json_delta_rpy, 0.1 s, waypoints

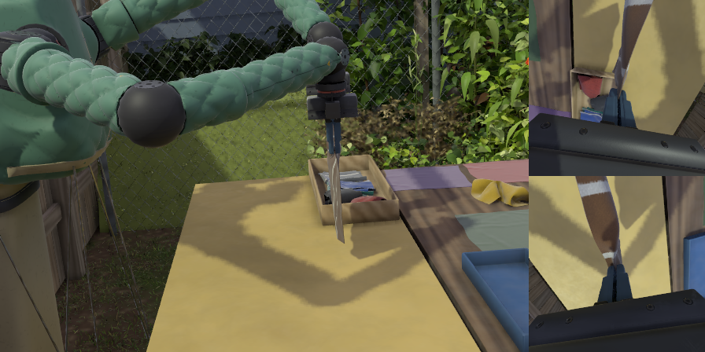R 780 -264 288, 0 0 -100, 100 -2 0, 3. L 782 -40 306, 1 0 -100, -100 1 -1, 2. Base. Camera 710 -1861 679, -6 96 -27, 100 4 -8

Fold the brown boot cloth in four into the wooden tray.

{"right": {"position": {"x": 5.0, "y": -4.3, "z": -21.8}, "rotation": {"roll": -0.1, "pitch": 0.4, "yaw": 0.2}, "grip": 0.01}, "left": {"position": {"x": 5.6, "y": -2.3, "z": -21.5}, "rotation": {"roll": -0.2, "pitch": 0.3, "yaw": 0.2}, "grip": 0.00}}
